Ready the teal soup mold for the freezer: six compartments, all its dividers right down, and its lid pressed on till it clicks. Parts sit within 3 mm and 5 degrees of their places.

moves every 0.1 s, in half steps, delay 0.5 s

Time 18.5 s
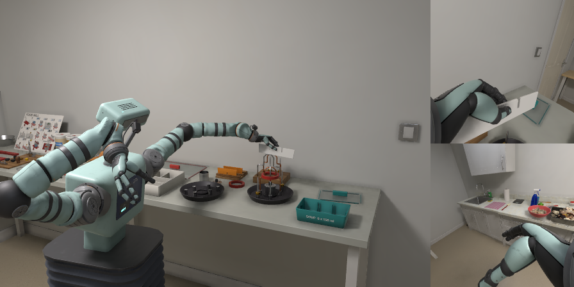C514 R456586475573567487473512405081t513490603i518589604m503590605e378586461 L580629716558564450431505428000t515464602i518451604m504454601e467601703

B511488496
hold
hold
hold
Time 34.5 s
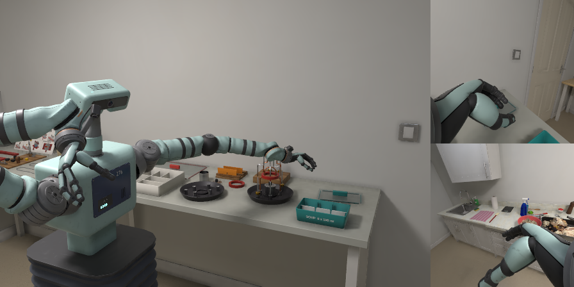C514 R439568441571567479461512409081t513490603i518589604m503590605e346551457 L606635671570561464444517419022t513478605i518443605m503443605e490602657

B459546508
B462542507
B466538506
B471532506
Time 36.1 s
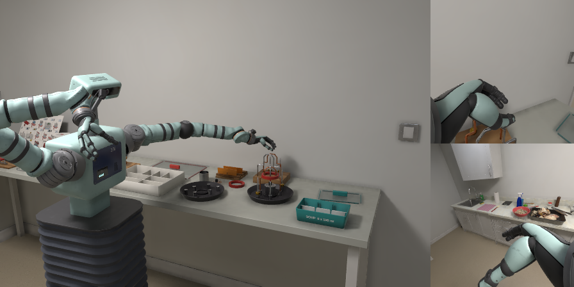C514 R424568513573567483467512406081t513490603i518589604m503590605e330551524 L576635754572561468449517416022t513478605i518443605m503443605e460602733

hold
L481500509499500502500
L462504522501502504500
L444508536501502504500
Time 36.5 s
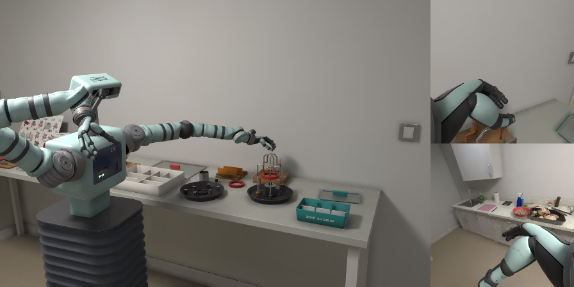C514 R423567514573567483467512406081t513490603i518589604m503590605e330550524 L575635755573561468449517416022t513478605i518443605m503443605e460602733

L429512544500502506500
L421514550500504508500
L417516551499504510500
L420516548499502510500
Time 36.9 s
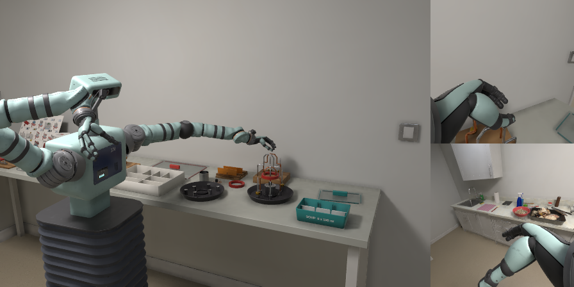C514 R424568514572567483467512406081t513490603i518589604m503590605e330550524 L574636755572562468449517416022t513478605i518443605m503443605e459602734

Re502500501 L422516546499502510500e454470524
Re499500502 L427514544500502508500e454484524
L435512539500504508500e452496522
L439512537500504508500e457504521
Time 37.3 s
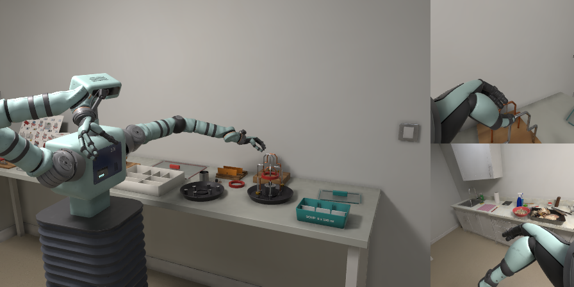C514 R423567514573567483467512406081t513490603i518589604m503590605e330551524 L560639765569565467446515417022t513478605i518443605m503443605e448596744

L436512540500504506500
L432514543500502506500
L428520546500502506500e442532527
L425530549500502506500e438552528
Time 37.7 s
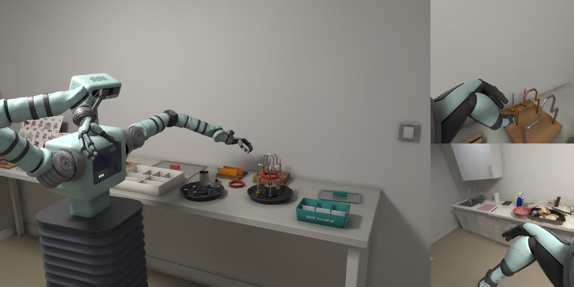C514 R424567514573567483467512406081t513490603i518589604m503590605e330550524 L542644777563570466444511418022t513478605i518443605m503443605e435590751

L432540547501500504500e446556520
Re501502498 L447548533e462558510
L465546521499502502500e474554503
L478532512e485544500
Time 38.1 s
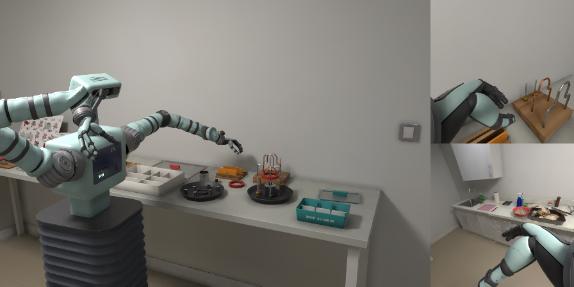C514 R423567514573567483467512406081t513490603i518589604m503590605e330550524 L529648785558573465442507419022t513478605i518443605m503443605e424594756

L488518505e494530500
Le496510499
hold
hold
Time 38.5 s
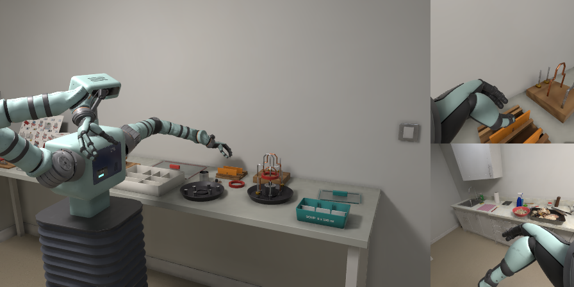C514 R423568514573567483467512406081t513490603i518589604m503590605e330551524 L516657794556575465441506419022t513478605i518443605m503443605e416604759

hold
hold
hold
hold
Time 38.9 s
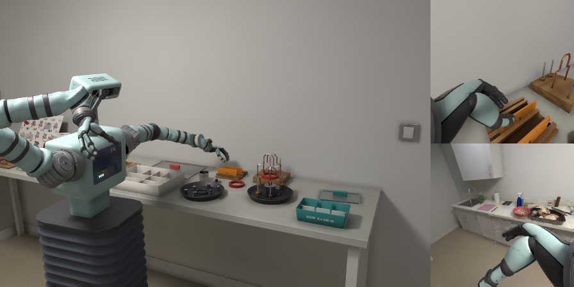C514 R423567514573567483467512406081t513490603i518589604m503590605e330551524 L513662796555575464441505420022t513478605i518443605m503443605e414610759

L501496498
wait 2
L501498498
L512512495500498500500
L521528493
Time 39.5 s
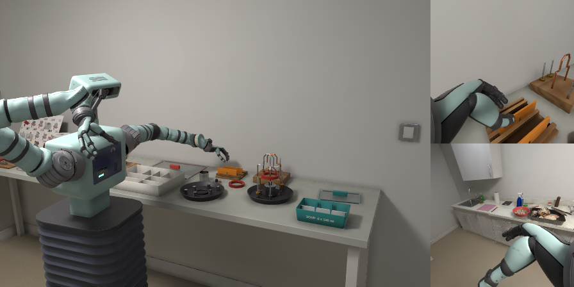C514 R423567514573567483467512406081t513490603i518589604m503590605e330550524 L513662796555575464441505420022t513478605i518443605m503443605e414610759

L523538494
L519542493
L513538491
L506530493
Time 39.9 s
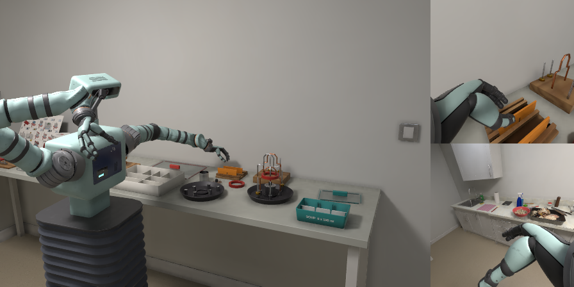C514 R423567514573567483467512406081t513490603i518589604m503590605e330550524 L514663796555575464441505420022t513478605i518443605m503443605e414610759

L501516496502498501500
hold
hold
hold
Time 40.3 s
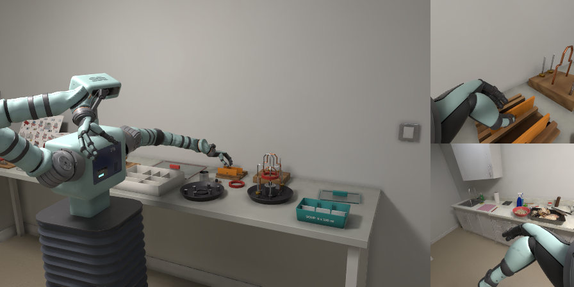C514 R423567514573567483467512406081t513490603i518589604m503590605e330551524 L518671795555575464441505419022t513478605i518443605m503443605e420618756

hold
Lt500492500i501504501m500504501
Lt501487498i500508498m500508497
Lt502486497i500508498m500508497
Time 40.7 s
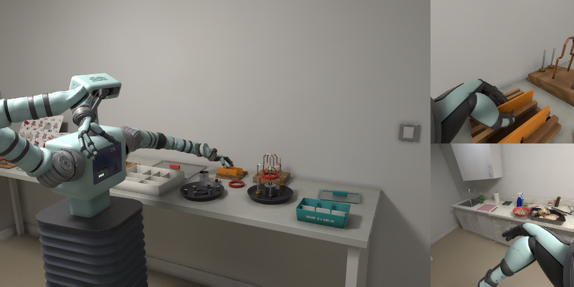C514 R423567514573567483467512406081t513490603i518589604m503590605e330551524 L519676794555576465442505419022t513478605i518443605m503443605e422621755

Lt502486495i500508497m500508496
Lt502488496i500508497m501508496
Lt502487495m501507496
Lt501486494i499508497m501507496
Lt501484492m500507496
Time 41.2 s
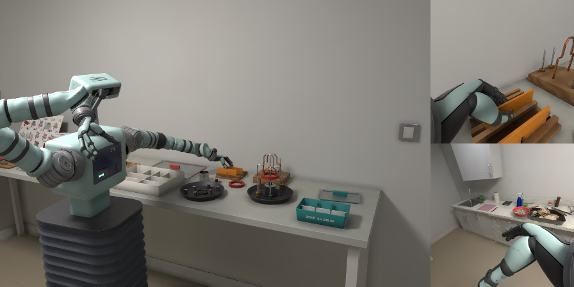C514 R423567514573567483467512406081t513490603i518589604m503590605e330550524 L519676794555576465442505419008t513469604i518449604m503449604e422621755

Lt500484492
hold
hold
L498476499
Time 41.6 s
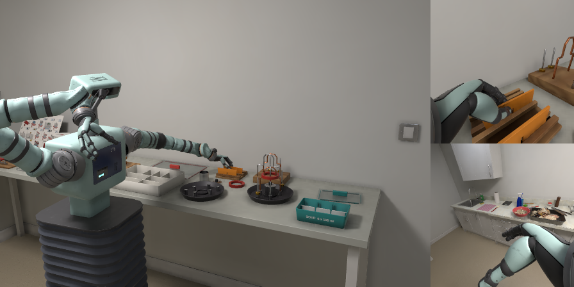C514 R423567514573567483467512406081t513490603i518589604m503590605e330550524 L519676794555576465442505419000t515464603i519452603m504454602e422621755

L498454499
L496432499
L496414499
L499404498
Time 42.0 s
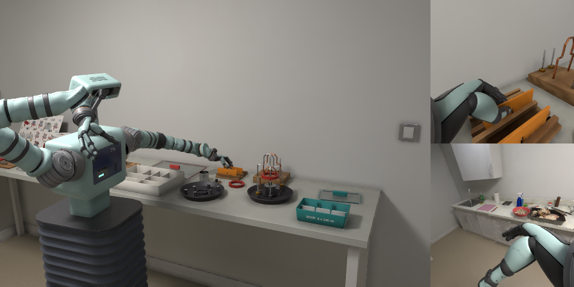C514 R423567514573567483467512406081t513490603i518589604m503590605e330550524 L519676794555576465442505419000t515463602i519451604m504454602e422621755

L499400498
L499398498
L501400498
L501410496e490460499
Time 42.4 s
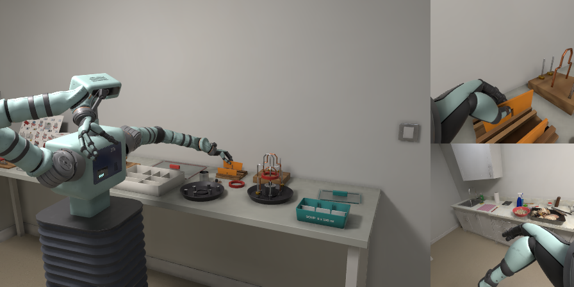C514 R423567514573567483467512406081t513490603i518589604m503590605e330551524 L519663795555576465442505419000t515463602i519451604m504454602e419610758

L499422496e487478501
L498442499e489492501
L498460499e493502502
L498478499
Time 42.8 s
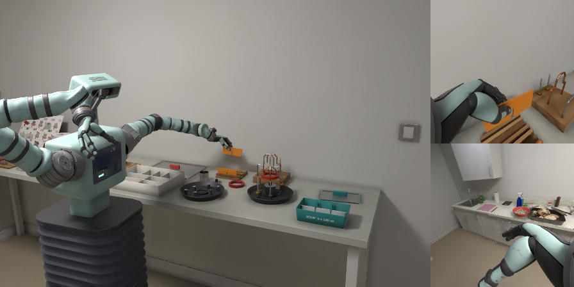C514 R423567514573567483467512406081t513490603i518589604m503590605e330550524 L519644794555576465442505419000t515463602i519451604m504454602e418597758

hold
hold
hold
B504500500
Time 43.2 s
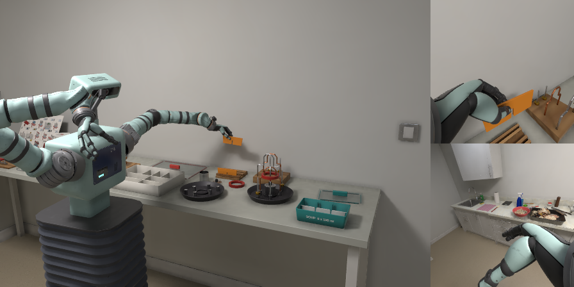C514 R423567514573567483467512406081t513490603i518589604m503590605e330550524 L519629794555576465442505419000t515463602i519451604m504454602e415591758

B512499500
B521498500
B530497501
B538496501
B545495501
